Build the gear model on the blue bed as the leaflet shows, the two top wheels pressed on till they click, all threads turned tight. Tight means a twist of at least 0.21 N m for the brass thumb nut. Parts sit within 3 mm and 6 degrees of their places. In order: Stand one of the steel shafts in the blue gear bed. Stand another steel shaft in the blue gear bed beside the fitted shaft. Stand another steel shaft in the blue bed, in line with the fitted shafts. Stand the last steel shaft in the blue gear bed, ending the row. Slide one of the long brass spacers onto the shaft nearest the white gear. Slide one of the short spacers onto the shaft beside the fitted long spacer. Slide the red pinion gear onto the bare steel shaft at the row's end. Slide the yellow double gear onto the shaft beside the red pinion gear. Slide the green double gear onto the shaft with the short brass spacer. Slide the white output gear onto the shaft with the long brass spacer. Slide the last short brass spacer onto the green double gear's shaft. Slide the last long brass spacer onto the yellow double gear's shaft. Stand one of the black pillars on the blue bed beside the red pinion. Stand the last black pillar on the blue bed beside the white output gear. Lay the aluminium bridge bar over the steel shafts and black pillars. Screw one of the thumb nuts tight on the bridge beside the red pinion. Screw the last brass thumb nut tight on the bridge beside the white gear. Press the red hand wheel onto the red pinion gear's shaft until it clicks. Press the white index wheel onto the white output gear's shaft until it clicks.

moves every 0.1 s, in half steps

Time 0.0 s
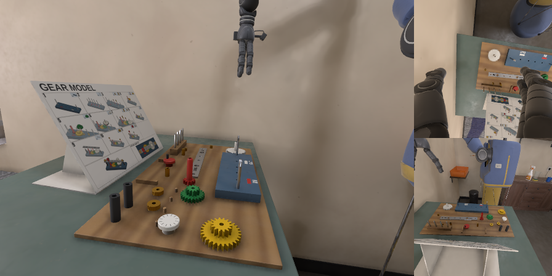C514 R536480479500600500497500400152t500408677i515590678m485590678e643360469

R503496498
B500503500
B501512500
R501496494 B503524500
B504535500
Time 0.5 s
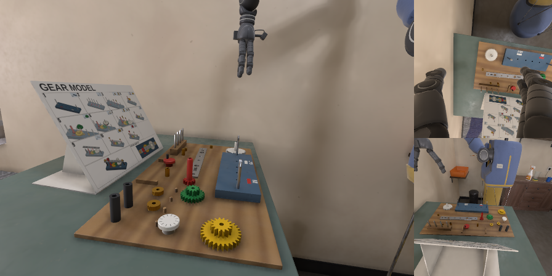C514 R535481472500600499497499400152t500408677i515590678m485590678e643360464

B504545500
B505554500
B506560500
B506564500
B506566500
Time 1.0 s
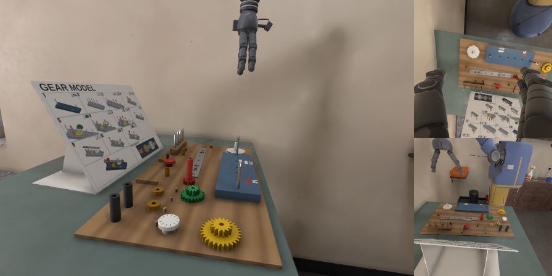C514 R531480441501600499497500400152t500408677i515590678m485590678e639360435

B507565500
B506562500
B505557500
B505549501
B504540501
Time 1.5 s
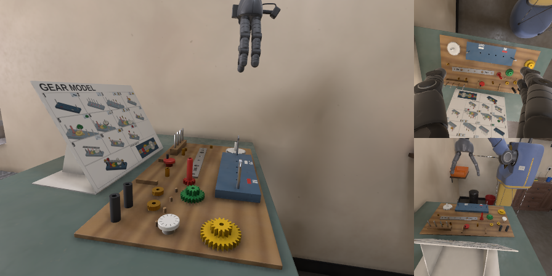C514 R527480411501600500497500400152t500408677i515590678m485590678e635361404

B503529500
B502517500
hold
hold
hold
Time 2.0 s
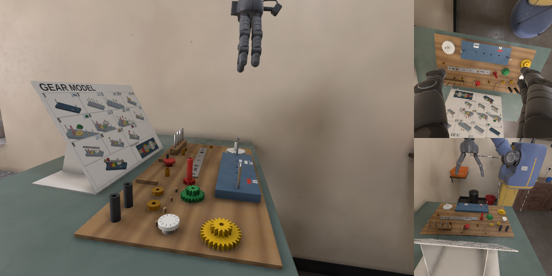C514 R526481406501600499497499400152t500408677i515590678m485590678e634361396

hold
hold
hold
hold
hold
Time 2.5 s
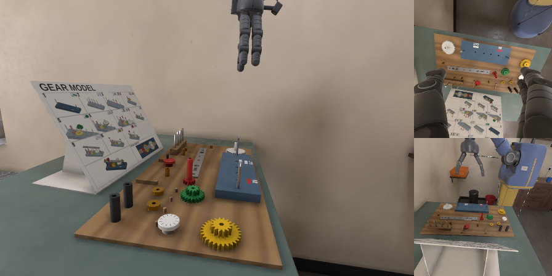C514 R526480405501600500497500400152t500408677i515590678m485590678e634360395

hold
hold
hold
hold
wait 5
R500498500500492500500t500506500i500494500m500494500e498520521
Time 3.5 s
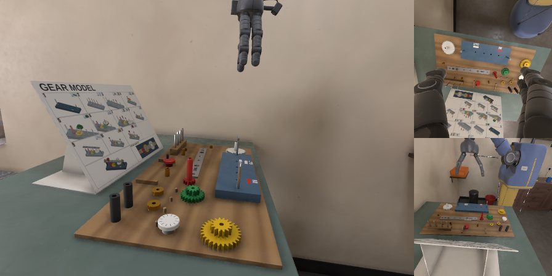C514 R526480405501600500497500400152t500408677i515590678m485590678e634360396

R495502506500482500500t500512500i500488500m500488500e496536535
R479518525500472500500e473532534
R460536543500464500500t500510499i500490499m500490499
R443550558503462500500t500507499i500489499m500489499
R437558567503466500500t500507500i500489500m500489500
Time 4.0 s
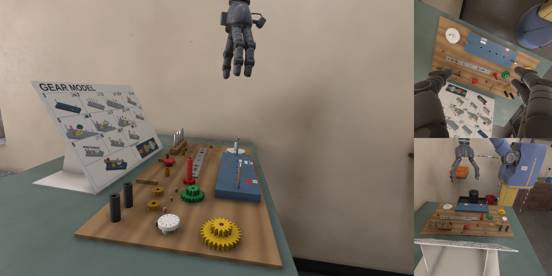C514 R518488414501600499524499403128t500423677i515574678m485574678e624366402

R437560570501460502500t500506500i500488500m500488500
R438558571501454502500t500507500i500487500m500487500
R436558573502450503500t500507500i500488500m500488500
R436558573502450503500t500508500i500488500m500488500
R436560573502450503500t500508500i500488500m500488500
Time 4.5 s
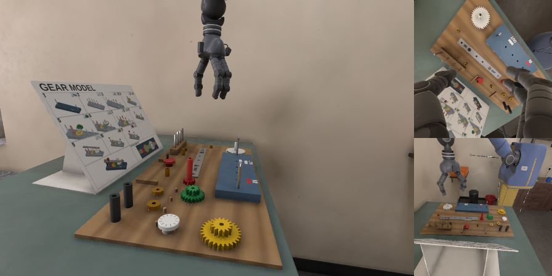C514 R501505434501600499561498421100t500433677i515556678m485556678e600373405

R435560571502450503500t500509500i500488500m500488500
R435560571502452503500t500509500i500488500m500488500
R435558571502454503500t500510500i500488500m500488500
R437558570502460503500t500510500i500488500m500488500
R440556567502464503500t500511500i500488500m500488500e417574515
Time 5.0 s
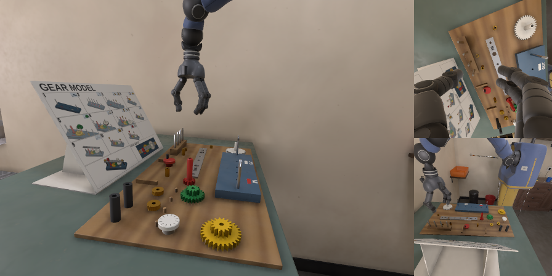C514 R483522453501600499588499453069t500447677i515539678m485539678e574383405

R451548555502466503500t500512500i500488500m500488500e433570513
R465538540502468503500t500512500i500488500m500488500
R481522521502474503500t500512500i500489500m500489500
R492510506502482503500t500512500i500495500m500495500
R499506498501490502500t500512500i500495500m500495500
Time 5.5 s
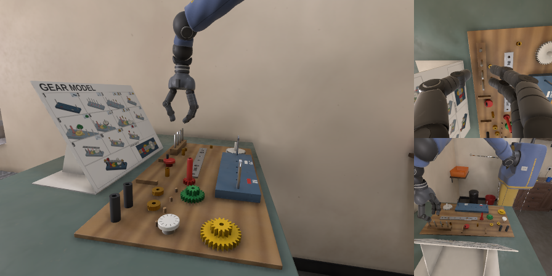C514 R475532463501600500597499478036t500465677i515523678m485523678e563393406

R500506497t500512500
R502506499t500502499i500497499m500497499
R502504499t500510496i500490497m500490497
Rt500502500i500499500m500499500
Rt500513497i500492498m500492498
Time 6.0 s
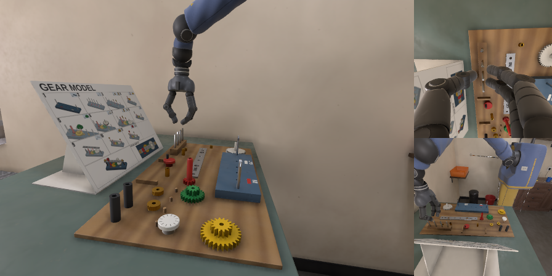C514 R474534463501600500598500479016t500478675i515516676m485516676e562394406

Rt500519493i500488495m500488495
Rt500499501i500503501m500503501
Ri500508503m500508503
hold
Rt500495502
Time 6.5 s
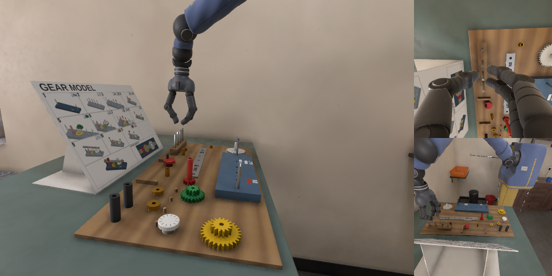C514 R474534463500600500598500479017t500479676i515518678m485518678e562394406

R504492495i500502500m500502500
hold
hold
hold
R500512500
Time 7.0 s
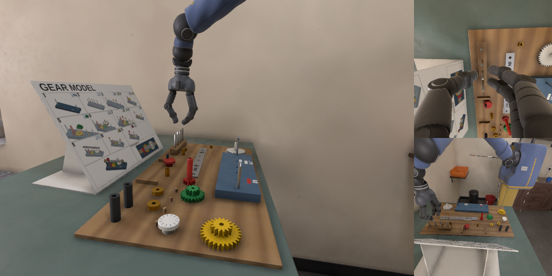C514 R474533463500600500598500479020t500478676i515520678m485520678e563394406

R498530501500500503500
R500546500
R502548499
R503540498
R503526498
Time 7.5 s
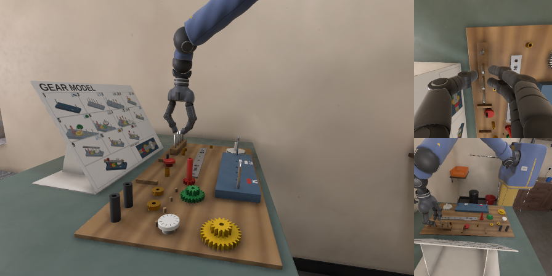C514 R474545463500600500598500479020t500478676i515520678m485520678e561400408

R502510496
hold
hold
Rt500504500i500496500m500496500
Ri500495500m500495500
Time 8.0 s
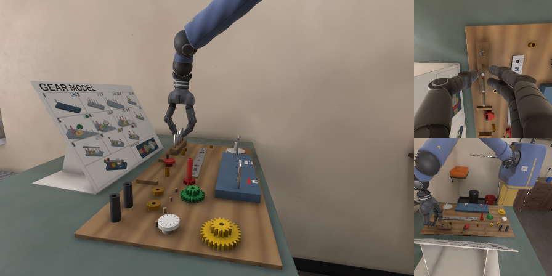C514 R474546463499600500598501479017t500479676i515519678m485519678e561401409

Rt500504500
Rt500504500i500495500m500495500
Rt500504500i500495500m500495500
Rt500504500i500495500m500495500
Rt500504500i500495500m500495500
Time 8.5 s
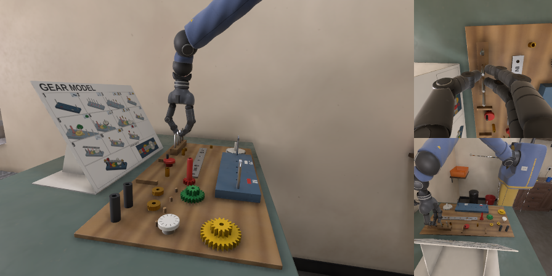C514 R474546463499600500598501479004t500485676i515512678m485512678e561401409

Rt500504500i500495500m500495500
Rt500504500i500495500m500495500
Rt500501499i500498499m500499499
Rt500503498i500496498m500498499
R502496499t500506497i500494497m500497498
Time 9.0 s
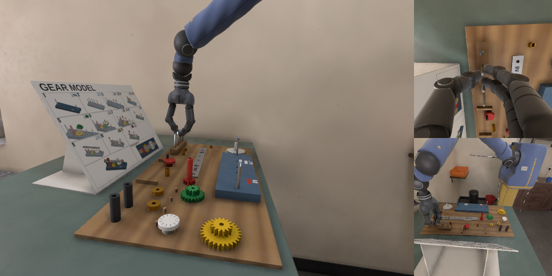C514 R474546463499600500598501479000t500487676i515510678m485507677e561401409

hold
Rt500507497i500494497m500497498
Rt500506498i500493497m500498499
hold
hold
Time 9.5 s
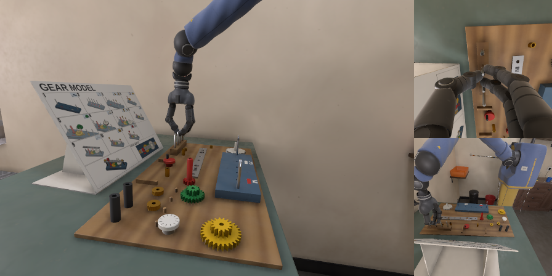C514 R474546463499600500598501479000t500489676i515510678m485504676e560401409

R502478496
R503458498
R505428497
R510412490
R536428467
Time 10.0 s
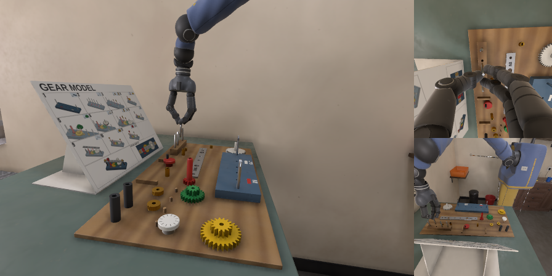C514 R475532462499600500598501479000t500489676i515510678m485504676e564393407

R564460442499498498500e551452496
R585484430499496498500
R590494423
R592502419499496498500
R592502419
